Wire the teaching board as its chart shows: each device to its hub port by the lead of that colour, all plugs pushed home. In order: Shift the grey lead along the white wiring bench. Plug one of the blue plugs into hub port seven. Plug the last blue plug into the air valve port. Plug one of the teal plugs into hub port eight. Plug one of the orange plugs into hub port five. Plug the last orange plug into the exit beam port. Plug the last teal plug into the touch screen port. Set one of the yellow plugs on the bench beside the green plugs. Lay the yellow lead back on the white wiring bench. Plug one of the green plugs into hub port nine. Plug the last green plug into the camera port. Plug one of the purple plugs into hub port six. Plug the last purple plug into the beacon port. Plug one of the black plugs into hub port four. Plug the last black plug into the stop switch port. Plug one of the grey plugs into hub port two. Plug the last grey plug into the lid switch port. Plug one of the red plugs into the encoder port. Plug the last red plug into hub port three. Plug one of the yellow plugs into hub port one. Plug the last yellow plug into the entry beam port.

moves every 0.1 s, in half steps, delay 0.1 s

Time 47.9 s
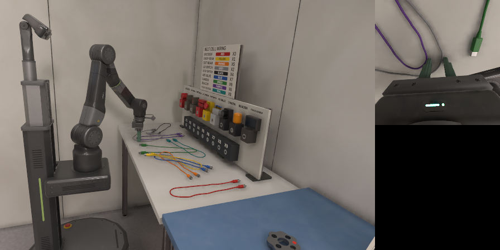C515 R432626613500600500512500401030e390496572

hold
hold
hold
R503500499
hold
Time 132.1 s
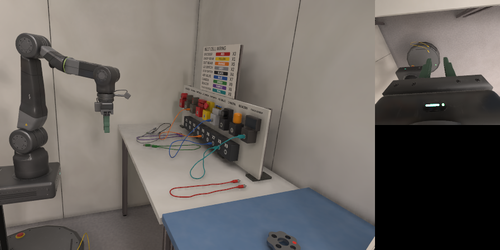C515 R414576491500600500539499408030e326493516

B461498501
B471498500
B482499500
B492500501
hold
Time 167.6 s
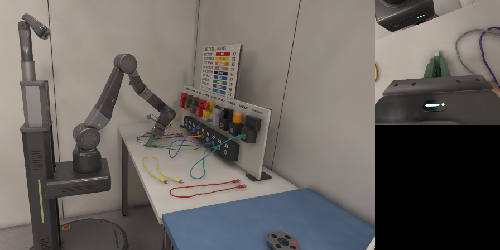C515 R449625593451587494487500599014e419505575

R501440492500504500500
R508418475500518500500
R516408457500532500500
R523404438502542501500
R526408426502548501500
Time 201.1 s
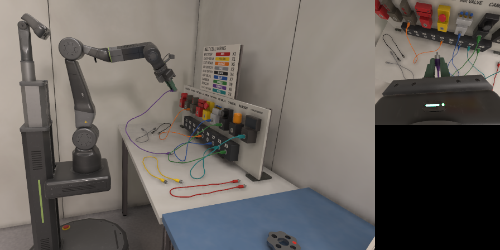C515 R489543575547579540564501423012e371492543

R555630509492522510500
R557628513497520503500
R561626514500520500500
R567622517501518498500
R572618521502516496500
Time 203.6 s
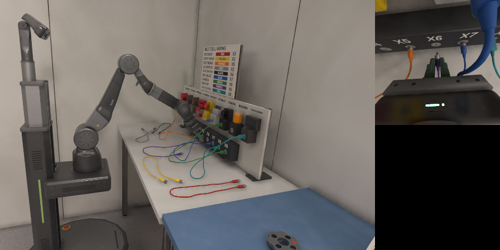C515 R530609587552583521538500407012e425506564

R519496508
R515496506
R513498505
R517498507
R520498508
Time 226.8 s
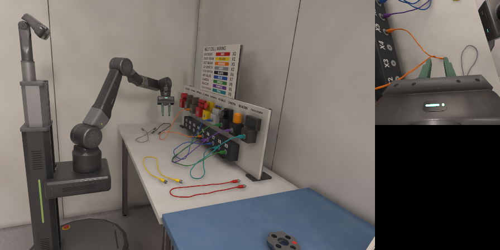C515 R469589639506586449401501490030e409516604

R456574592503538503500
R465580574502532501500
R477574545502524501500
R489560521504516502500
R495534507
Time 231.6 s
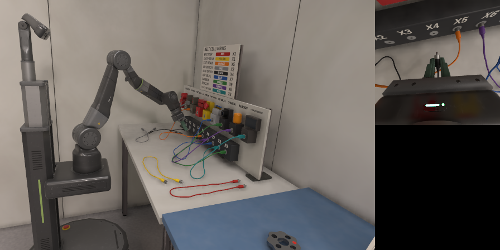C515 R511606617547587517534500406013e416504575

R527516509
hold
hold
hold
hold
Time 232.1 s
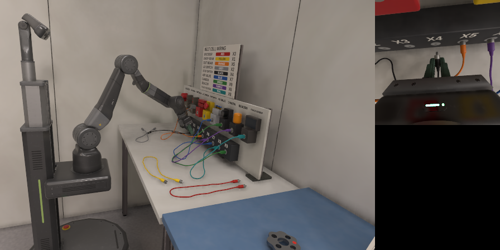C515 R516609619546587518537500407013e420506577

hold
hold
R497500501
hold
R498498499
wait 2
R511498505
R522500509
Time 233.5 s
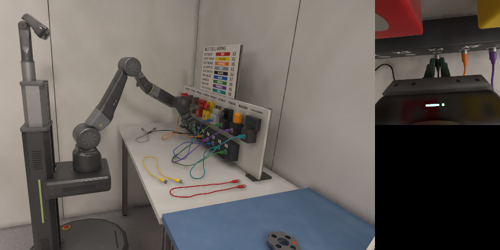C515 R522609622545587518537500407013e424510579

R520498508
R519498508
hold
R504498502
R498498499
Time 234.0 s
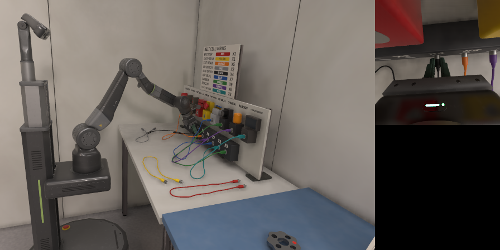C515 R523609622545588518537500407013e425510580

R496498498
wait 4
R496496498
hold
hold
R496496498502500501517
hold
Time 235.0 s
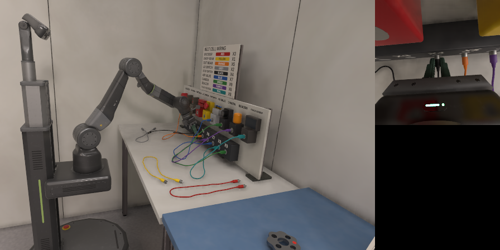C515 R523610622546587518537500407013e424510579

hold
hold
hold
hold
hold
hold
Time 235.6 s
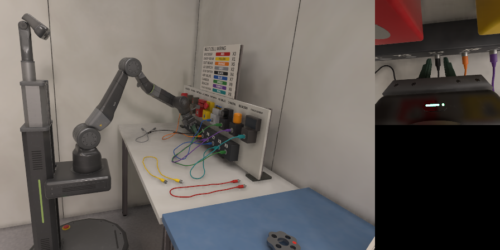C515 R523609622546587519537500407030e424510579

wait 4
R480478492
R456458482
R428444475500512500500
R407446473500528500500
R392452479498544499500
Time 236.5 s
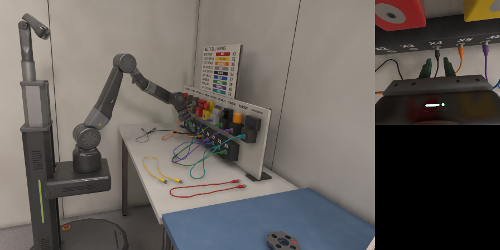C515 R512600618547587516531501405030e410501572

R386460488500556500500
R386472503500566500500
R392482516499572502500
R398490532499574502500
R402498544500574500500
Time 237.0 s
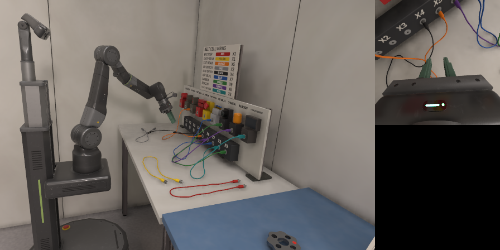C515 R481592619548587487473500404030e395497572

R408506555500576500500
R416510563499576502500
R421516571499576502500
R426520580499574502500
R430526586499572502500
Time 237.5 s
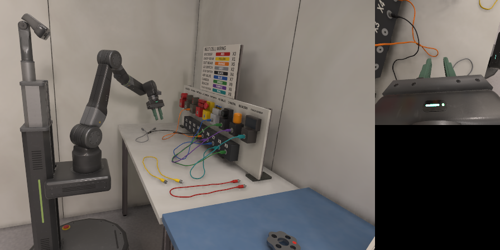C515 R458594635528586458417501445030e396505593

R436534588499570502500
R445546586501564503500
R456556577501554503500
R470558552501538503500
R482552527502524501500
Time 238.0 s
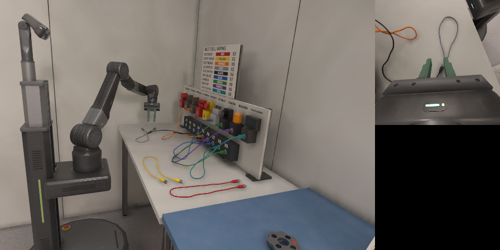C515 R443605658501586449400500499030e400521614

R492530510502512501500
R497510501
hold
R501500498500500500500
R500502500
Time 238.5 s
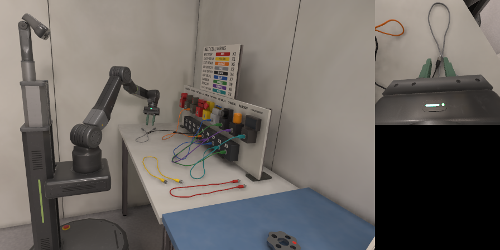C515 R442611660496586450400499507030e401523616

R499518497
R498538495
R498546495
R499544497501498498500
R499534497
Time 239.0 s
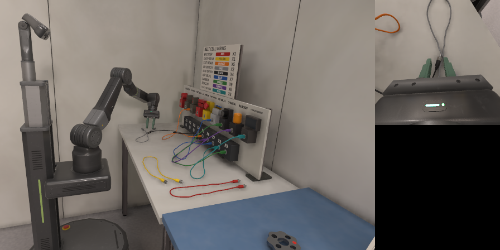C515 R442618660496586450400500507030e402525619

R499522497
R506510496
R515502495
R520498498
R523498496
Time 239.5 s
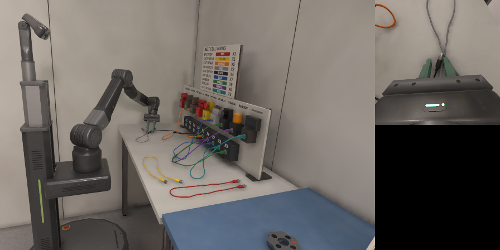C515 R443624660497586450400500506030e403527620

R520498498
R516498498
R508502501
R501506503500500500470
hold
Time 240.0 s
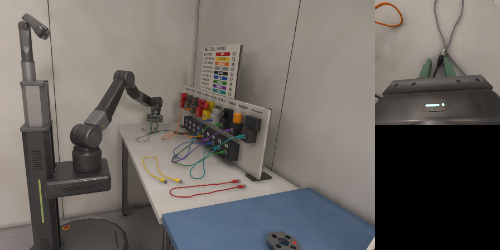C515 R448624660497586450400500506030e406529621

hold
hold
hold
hold
hold
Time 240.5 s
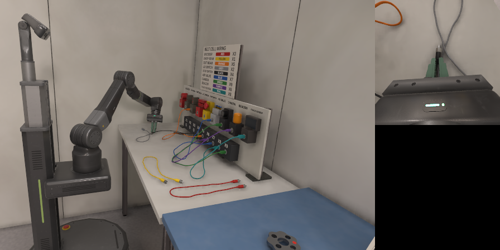C515 R448624660497586450400500506001e406530621

hold
hold
hold
hold
R500506494502500501540
R500506494502500501540
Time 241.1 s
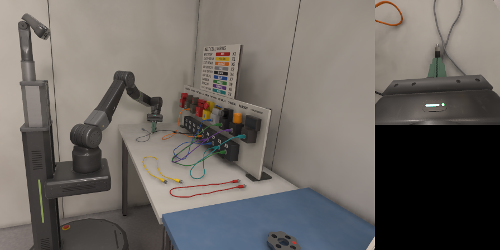C515 R448624661497586450400500506001e406530621

R500506494500500500540
R500508496500500500540
R497502497500500500530
hold
hold
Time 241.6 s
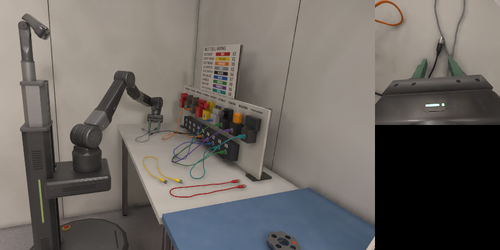C515 R449624660497586450400500506055e406530621

hold
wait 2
R497484497
R496466494
R496452488
R498448484
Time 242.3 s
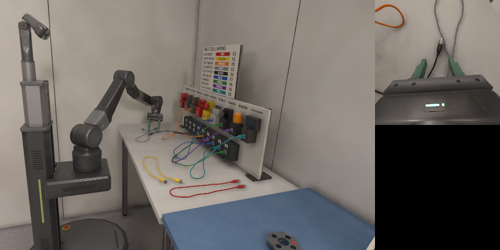C515 R448621660497586450400500506055e406528620

R499456487
R498470488
R499484493
hold
hold
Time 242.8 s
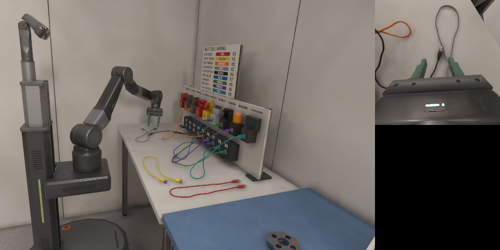C515 R448612657497587450400500506055e404523615

R494518482501508498466
R491536468503514499500
R491546468502514501500
R494546478500510500500
R496540488500506500500
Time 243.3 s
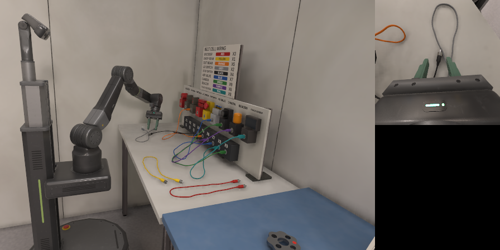C515 R447620652493587451401500515024e406523615

R498526495500502500478
R499512497
hold
hold
hold
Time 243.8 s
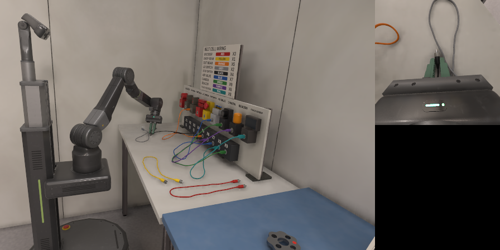C515 R446624651492587451401500516012e406524616

hold
R503490493502494501500
R510476487502488501500
R522474472500474500500
R531486461500462500500
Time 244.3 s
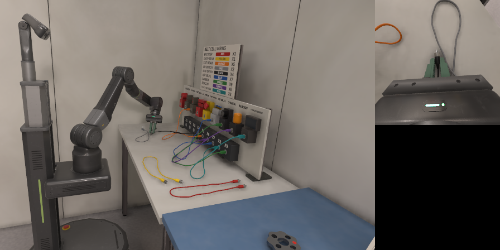C515 R447622650494587451401500512012e406523614

R533500462501464498500
R529510466501472498500
R517518479500484500500
R507520488
R502514494
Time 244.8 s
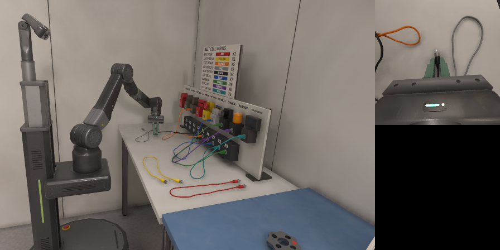C515 R455624641507587451401500485012e406519610

hold
hold
R499506497500500500510
R499506497500500500509
hold
hold
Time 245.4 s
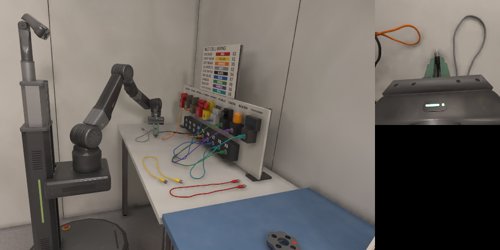C515 R455624641508587451401500484020e406519610

hold
hold
hold
hold
hold
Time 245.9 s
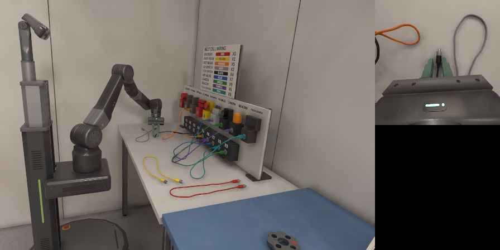C515 R455625641508587451401500484021e406520610

R499498493501508498500
R496498488501514498500
R497498486500514500500
R497498490500510500479
R500498496500506500500
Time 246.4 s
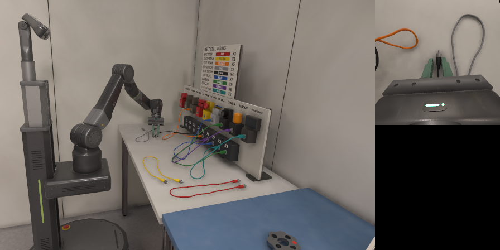C515 R455625639504587450400500493021e407519610

R499498497
hold
R499498497
hold
hold
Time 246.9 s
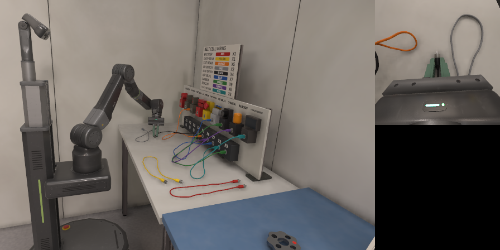C515 R455625639503587450400500495012e407519610

hold
R500468496
R504434491500496500500
R510406476500488500500
R518392462500478500500
R524384447500470500500
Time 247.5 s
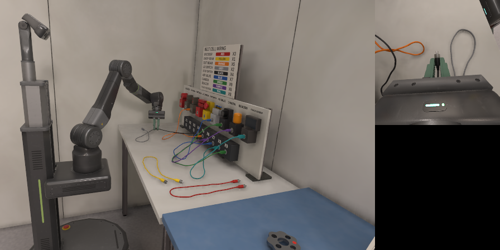C515 R457606634507587451401500486012e403511599

R528384438500464500500
R531386435498460499500
R532386433498458499500
R532388433498454499500
R533388431498452499500
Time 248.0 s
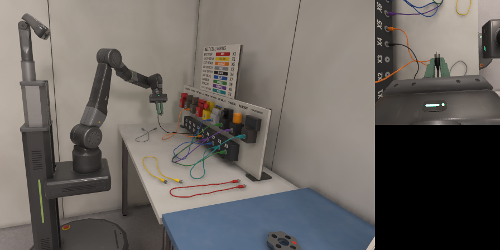C515 R466575617526587458414500449012e394498575

R533390431498450499500
R532390433500450500500
R532390433500448500500
R532392433498448499500
R530396437498450499500
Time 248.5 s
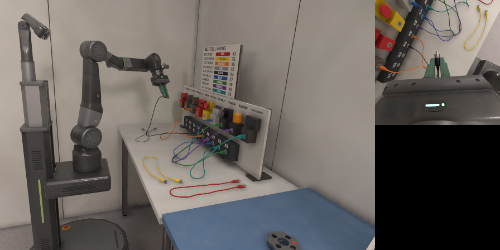C515 R475544599542587475449500414012e382492552

R530406443500454500500
R535446458501460498500
R542492476499466497500
R552546500498464499500
R559586514500458500500
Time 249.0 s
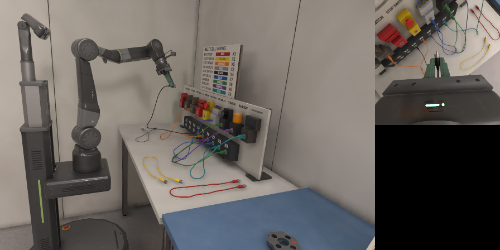C515 R484534589549587491481501402012e378492547

R565606520500456500500
R568610524500456500500
R576608527500458500500
R579602528500462500500
R583588530501468498500
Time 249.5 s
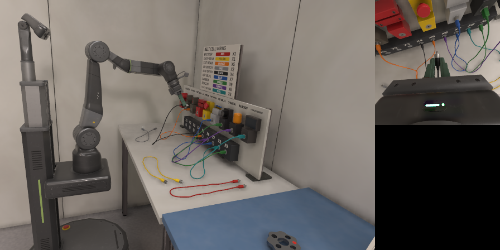C515 R504562596548587511521500402012e390493554

R582572532501476498500
R570548529500484500500
R552526521
R526510511
R507502503
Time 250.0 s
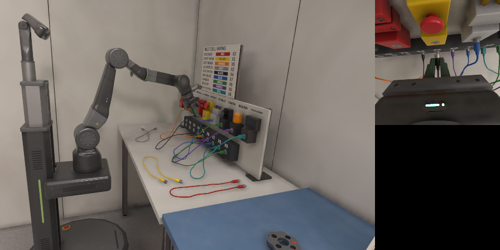C515 R523577603546587518537500407012e410499564

hold
hold
R506500507500498500500
R514500512
R517498511
R515498506
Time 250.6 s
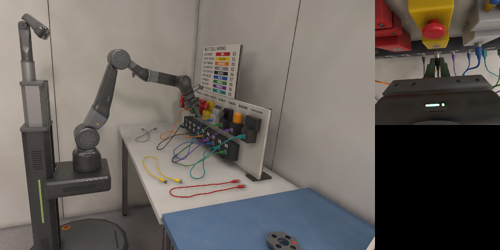C515 R526577605546587519538500407012e414501566

R513498505
R515498506
R518498509
R520500508
R519500508
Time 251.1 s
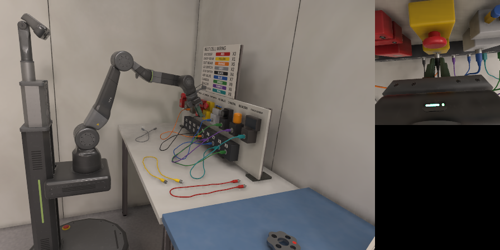C515 R529577606545588518537500407012e418503568

R508500506
R503500503
R497500501
R496500500
hold
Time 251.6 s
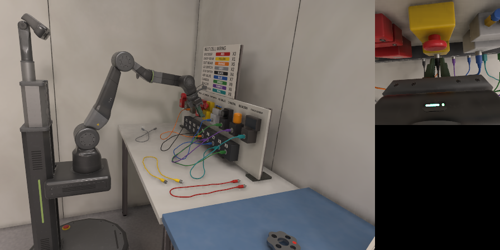C515 R529577606546587518538500407012e417502567

hold
R496498500502500501518
hold
hold
hold
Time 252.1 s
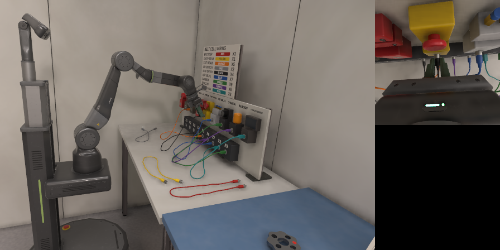C515 R529577606546587519537500407012e417502567

hold
R498498499
hold
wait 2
R480482492
R454466485500498500500
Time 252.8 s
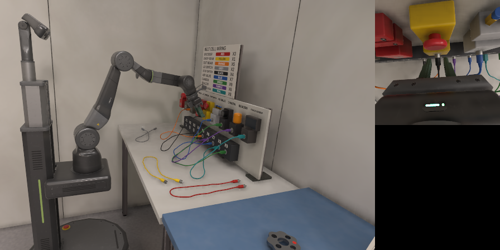C515 R529577606546587519537501407030e415502566

R423464483501492498500
R401476490500484500500
R389496508498474499500
R388516532498464499500
R393528551499458502500
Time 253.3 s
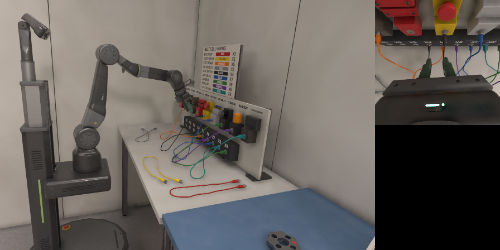C515 R507571604544586524548500412030e398495558

R401534563499454502500
R410538571500448500500
R414538577502446501500
R417536581501444503500
R419536581499444502500
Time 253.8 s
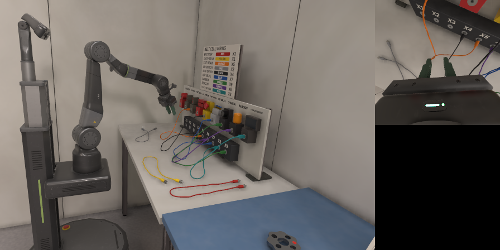C515 R479581624527586542585500447030e389493557

R421534582500442500500
R421532582502442501500
R421532582501442503500
R420532584500442500500
R419532586500444500500
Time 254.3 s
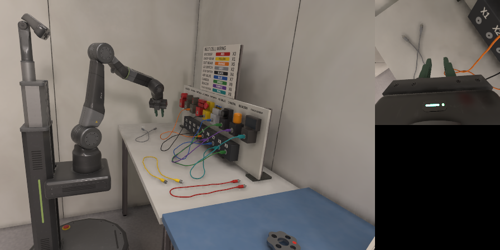C515 R459590644504587550600500493030e392495563

R419532586502446501500
R419534586502450501500
R420538584501454503500
R427544578501460503500
R437550565500468500500
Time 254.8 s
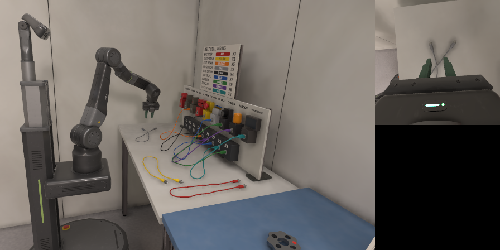C515 R435601669478587545590500544030e397501583

R456550545500476500500
R477544525502484501500
R490526509
R497508501
hold
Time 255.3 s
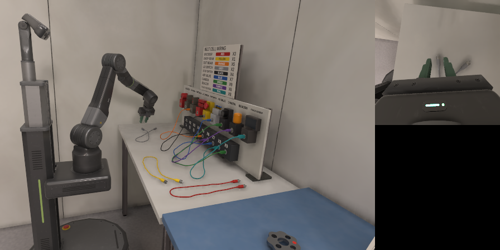C515 R426611678471586541582500558030e399505592

hold
R501518498504502502500
R501540498507504505500
R502550501508502506500
R502546501507502505500
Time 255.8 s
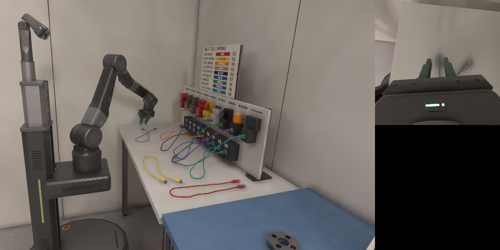C515 R427617679470584545583500556030e402508595

R499536497
R500524496500500500470
R499510497
hold
hold
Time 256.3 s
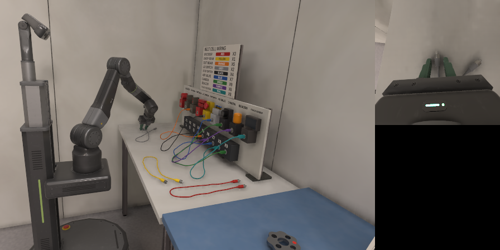C515 R427625679469583546583500556030e404510598

hold
hold
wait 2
R503470497502502501500
R509440493502506501500
R532424479500522500500
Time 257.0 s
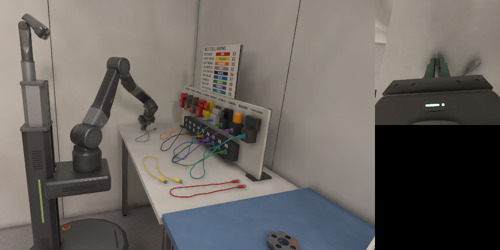C515 R427621679469583547584500555012e402508595

R557424465500542500500
R577436456500556500500
R587450451500564500500
R590464450501570498500
R590474450501574498500
